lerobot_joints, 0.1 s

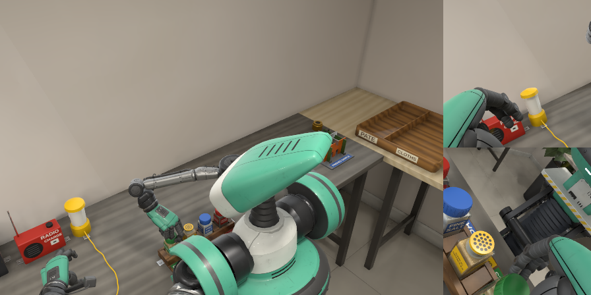R joints 91 -9 -95 54 114 -114 -140, 404 69 105, -2 0 -100, -90 -44 2, 37, tips 15 20 124, 24 72 125, 6 73 125, -10 41 66, -22 39 59. L joints 98 127 -98 125 142 -32 -42, 372 403 219, 41 -44 -80, -86 10 -50, 60, tips 15 -9 124, 24 -84 126, 6 -84 125, -10 -40 66, -22 -39 60. Torso joints 281. Base. Camera -464 542 1130, 64 -52 -56, -63 -77 0
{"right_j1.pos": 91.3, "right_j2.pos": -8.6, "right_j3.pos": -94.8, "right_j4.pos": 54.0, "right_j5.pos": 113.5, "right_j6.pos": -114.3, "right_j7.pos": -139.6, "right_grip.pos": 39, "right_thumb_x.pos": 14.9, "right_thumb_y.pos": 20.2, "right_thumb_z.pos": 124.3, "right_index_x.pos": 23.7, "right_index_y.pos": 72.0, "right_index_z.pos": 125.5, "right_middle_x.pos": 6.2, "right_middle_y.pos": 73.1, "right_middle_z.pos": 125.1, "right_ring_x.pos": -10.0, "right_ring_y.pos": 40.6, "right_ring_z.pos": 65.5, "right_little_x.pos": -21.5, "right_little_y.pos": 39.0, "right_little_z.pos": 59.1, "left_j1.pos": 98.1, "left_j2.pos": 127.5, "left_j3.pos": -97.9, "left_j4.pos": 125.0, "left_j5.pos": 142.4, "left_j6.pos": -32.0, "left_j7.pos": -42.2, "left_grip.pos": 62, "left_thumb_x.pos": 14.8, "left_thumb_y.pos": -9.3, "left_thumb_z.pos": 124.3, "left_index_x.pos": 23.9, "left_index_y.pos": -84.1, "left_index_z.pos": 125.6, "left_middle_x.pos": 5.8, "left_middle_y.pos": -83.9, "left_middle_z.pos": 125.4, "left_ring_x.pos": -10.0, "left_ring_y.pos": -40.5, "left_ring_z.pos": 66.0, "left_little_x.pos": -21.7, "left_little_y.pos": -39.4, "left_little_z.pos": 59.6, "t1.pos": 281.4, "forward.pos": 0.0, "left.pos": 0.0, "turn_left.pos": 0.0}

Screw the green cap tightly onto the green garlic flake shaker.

{"right_j1.pos": 89.3, "right_j2.pos": -4.0, "right_j3.pos": -91.4, "right_j4.pos": 56.2, "right_j5.pos": 116.9, "right_j6.pos": -108.9, "right_j7.pos": -123.6, "right_grip.pos": 21, "right_thumb_x.pos": 18.9, "right_thumb_y.pos": 58.2, "right_thumb_z.pos": 110.3, "right_index_x.pos": 21.7, "right_index_y.pos": 52.0, "right_index_z.pos": 119.5, "right_middle_x.pos": 5.2, "right_middle_y.pos": 54.2, "right_middle_z.pos": 118.1, "right_ring_x.pos": -10.0, "right_ring_y.pos": 40.6, "right_ring_z.pos": 62.9, "right_little_x.pos": -20.5, "right_little_y.pos": 40.0, "right_little_z.pos": 56.2, "left_j1.pos": 98.1, "left_j2.pos": 127.5, "left_j3.pos": -97.9, "left_j4.pos": 125.1, "left_j5.pos": 142.4, "left_j6.pos": -31.9, "left_j7.pos": -42.2, "left_grip.pos": 62, "left_thumb_x.pos": 15.1, "left_thumb_y.pos": -9.2, "left_thumb_z.pos": 124.3, "left_index_x.pos": 23.9, "left_index_y.pos": -84.3, "left_index_z.pos": 125.6, "left_middle_x.pos": 5.7, "left_middle_y.pos": -84.2, "left_middle_z.pos": 125.3, "left_ring_x.pos": -10.0, "left_ring_y.pos": -40.5, "left_ring_z.pos": 65.2, "left_little_x.pos": -21.5, "left_little_y.pos": -39.4, "left_little_z.pos": 59.7, "t1.pos": 281.4, "forward.pos": 0.0, "left.pos": 0.1, "turn_left.pos": 0.0}
